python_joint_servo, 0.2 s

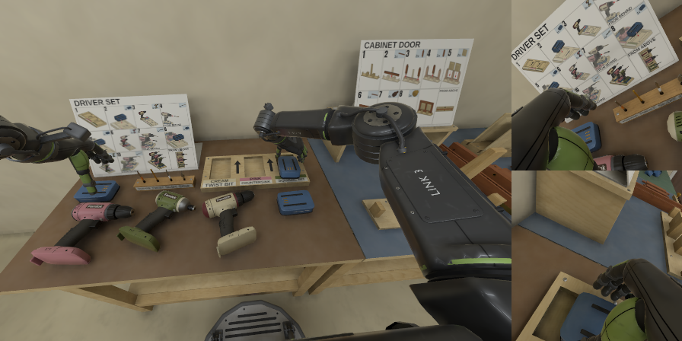R joints 97 11 -119 61 -105 90 -33, 632 -189 81, 27 -2 -96, -2 -100 1, 69, tips 15 4 126, 21 89 127, 4 87 126, -13 88 123, -29 91 109. L joints 114 80 -103 115 -108 72 -133, 464 379 198, -1 0 -100, -99 -16 1, 96, tips 15 12 123, 21 -106 124, 4 -106 125, -13 -107 122, -28 -104 102. Torso joints 369. Base. Camera 104 -6 540, 70 -7 -71, -9 -100 0
right.servo_j([1.699, 0.196, -2.074, 1.068, -1.833, 1.579, -0.573])
right.gripper.move(0.069)
right.move_thumb(0.015, 0.004, 0.126)
right.move_index(0.021, 0.089, 0.127)
right.move_middle(0.004, 0.087, 0.126)
right.move_ring(-0.013, 0.088, 0.123)
right.move_little(-0.029, 0.091, 0.109)
left.servo_j([1.993, 1.394, -1.804, 2.014, -1.888, 1.254, -2.318])
left.gripper.move(0.096)
left.move_thumb(0.015, 0.012, 0.123)
left.move_index(0.021, -0.106, 0.124)
left.move_middle(0.004, -0.106, 0.125)
left.move_ring(-0.013, -0.107, 0.122)
left.move_little(-0.028, -0.104, 0.102)
torso.move(0.369)
base.move(0.000, 0.000, 0.000)

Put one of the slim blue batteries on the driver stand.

right.servo_j([1.697, 0.172, -2.073, 1.036, -1.802, 1.633, -0.596])
right.gripper.move(0.096)
right.move_thumb(0.015, -0.012, 0.123)
right.move_index(0.021, 0.105, 0.125)
right.move_middle(0.004, 0.106, 0.125)
right.move_ring(-0.012, 0.104, 0.121)
right.move_little(-0.028, 0.102, 0.104)
left.servo_j([1.993, 1.393, -1.804, 2.014, -1.888, 1.254, -2.317])
